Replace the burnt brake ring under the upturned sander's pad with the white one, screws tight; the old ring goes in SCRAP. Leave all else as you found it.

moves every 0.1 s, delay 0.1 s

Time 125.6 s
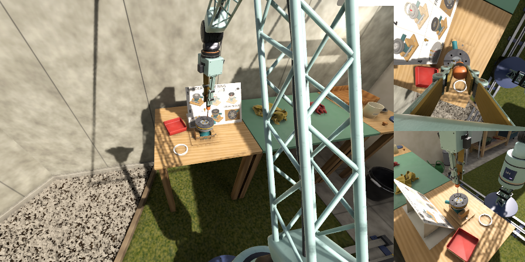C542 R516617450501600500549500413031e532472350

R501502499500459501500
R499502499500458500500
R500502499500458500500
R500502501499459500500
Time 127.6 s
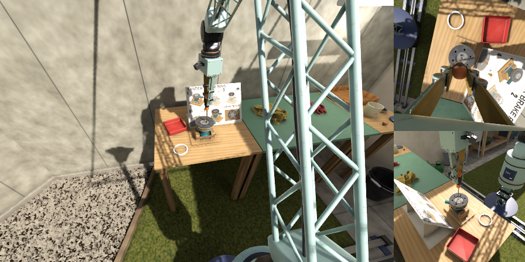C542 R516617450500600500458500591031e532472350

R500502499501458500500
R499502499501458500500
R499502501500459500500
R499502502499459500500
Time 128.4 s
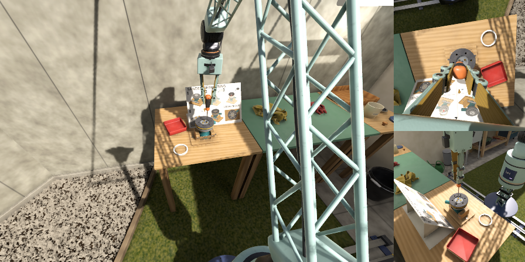C542 R516616449500600500400500510031e532472349

R500496500500534500500
R500500501500540500500
R500500500500541500500
R500499500500541500500
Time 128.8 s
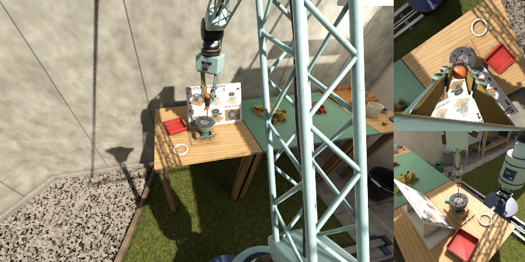C542 R516615449500600500417500555031e533471349

R500499500500540500500
R500499500500540500500
R500500500500541500500
R500500500500541500500
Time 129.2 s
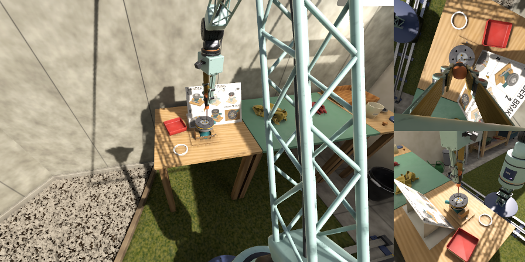C542 R516615449500600500463500593031e533471349

R500500500500541500500
R500500500500541500500
R500500500500541500500
R500500500500541500500
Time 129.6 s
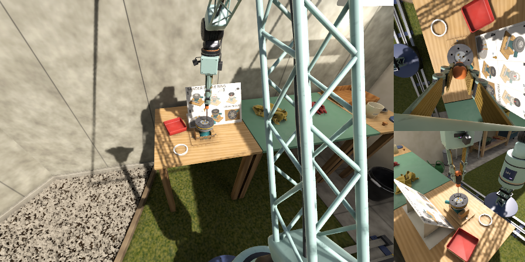C542 R516615449500600500523500597031e533471349

R500499500500541500500
R500500500500540500500
R500500499500540500500
R500500500500541500500
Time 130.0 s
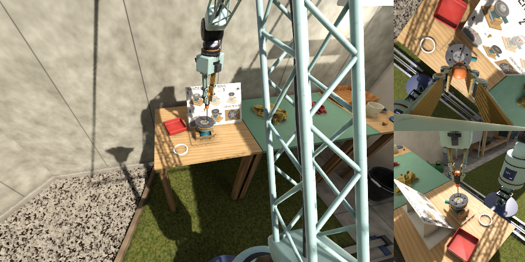C542 R516615449500600500575500567031e533471349

R500499500500541500500
R500499500500541500500
R500500500500541500500
R499500500500541500500
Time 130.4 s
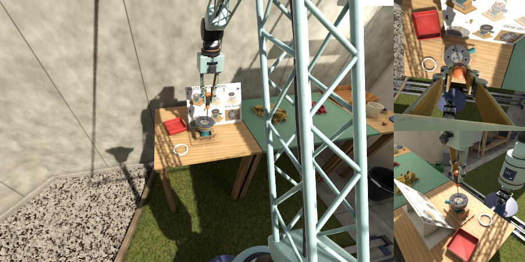C542 R516615449500600500599500511031e533471348

R499500500500541500500
R500500500500541500500
R500500501500541500500
R502500500500541501500
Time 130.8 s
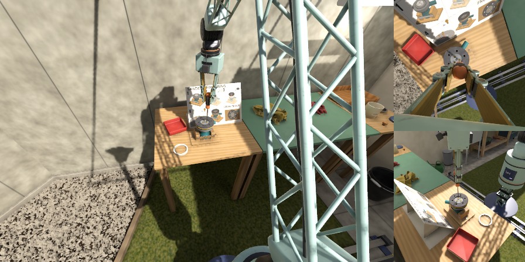C542 R516615449500600500588500452031e532471349

R500499500500541500500
R500499500500541500500
R500500500500541500500
R501500500500541500500
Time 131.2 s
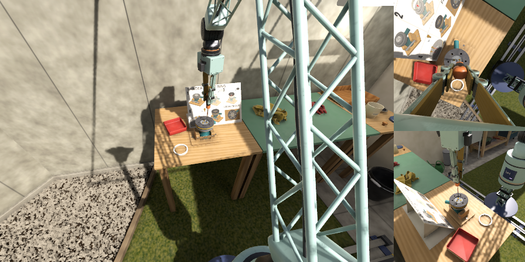C542 R516615449500600500544500410031e533471349

R500500500500541500500
R499500500500541500500
R500500500500536500500
R500499500500521500500
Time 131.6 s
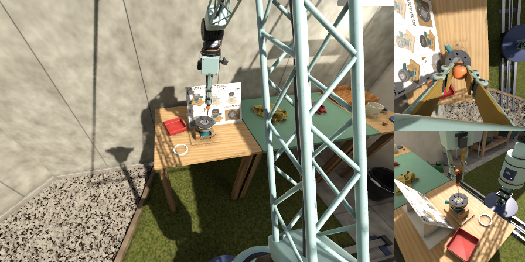C542 R516615449500600500485500401031e533471349

hold
hold
R500503500
R501506500
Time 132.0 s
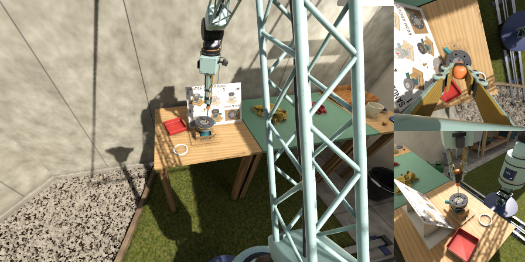C542 R516615450500600500474500403031e533471349

R501507500500501500500
R500505500500498500500
R499503500500483500500
R499502500500467500500
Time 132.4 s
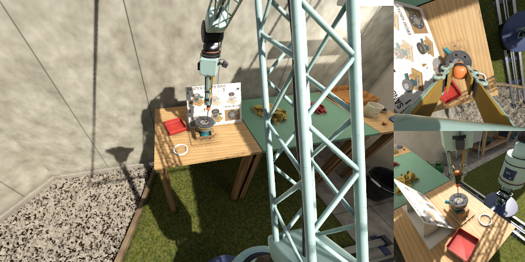C542 R516617450500600500478500403031e533472350

R499502499500460500500
R500502500500459501500
R501502499500458501500
R501502499500458501500
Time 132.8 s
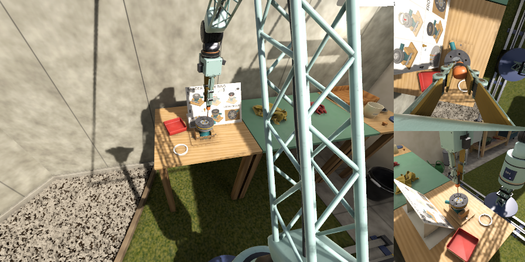C542 R516617450500600500534500406031e532472350

R499502499500459500500
R498502500500458499500
R499502501499458499500
R501502499500458501500
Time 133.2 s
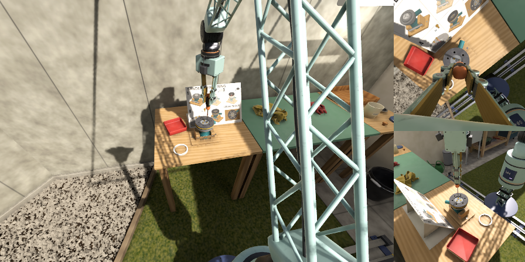C542 R516617449501600500582499443031e532472349

R501502499500459501500
R500502499500459500500
R499502501499459499500
R500502501499458500500
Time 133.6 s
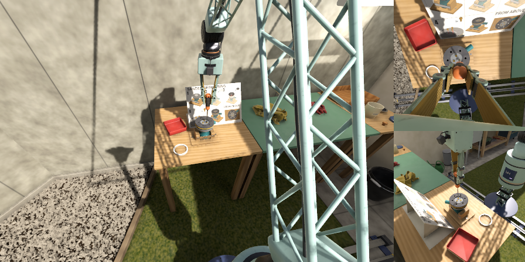C542 R516617449500600500600500501031e533472349

R500502500500458500500
R499502500500458500500
R500502500500459500500
R500502500500459500500
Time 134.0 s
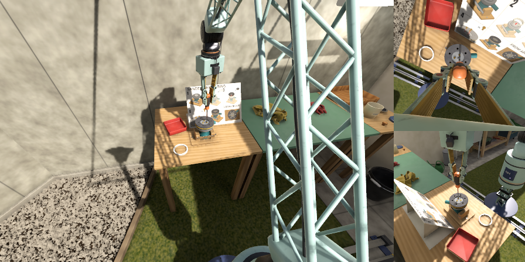C542 R516617450500600500581500558031e532472350

R501502500500459501500
R500502500500459500500
R499502500500458499500
R500502500500458500500
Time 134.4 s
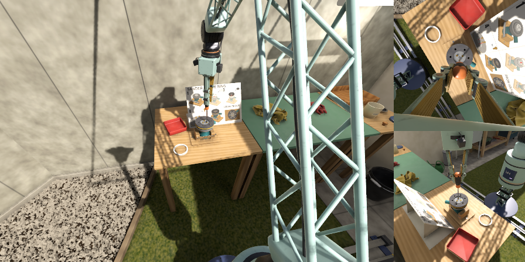C542 R516617450500600499533501594031e533472349

R500502500500459500500
R500502501499459500500
R500502499501459500500
R500502499501459500500
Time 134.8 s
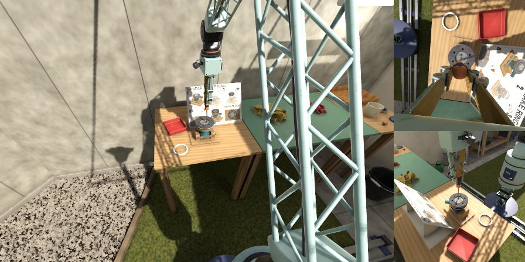C542 R516617450500600500472500596031e532472350

R500502500500459500500
R500502502499459500500
R500502501500459500500
R500502501500459500500
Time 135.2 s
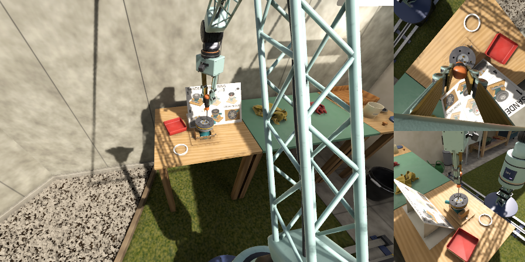C542 R516617450500600500422500563031e532472350

R500502499501459500500
R501501499501463501500
R501497501500477501500
R499493502499496500500
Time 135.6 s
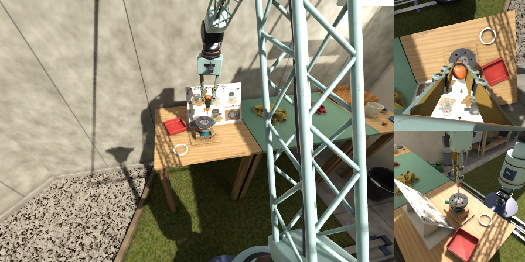C542 R516617449500600500401500512031e533472349

R499493501500518500500
R499496499501534499500
R500500499501540500500
R500500500500541500500
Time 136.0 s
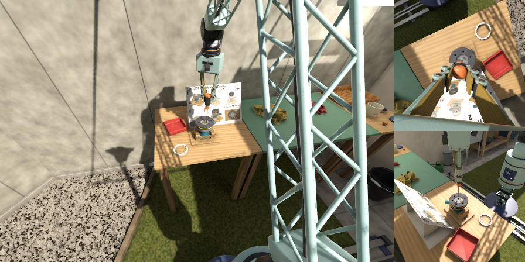C542 R516615449500600500409500542031e532471348

R500499500500541500500
R500500500500540500500
R500499499500541500500
R500499500500541500500
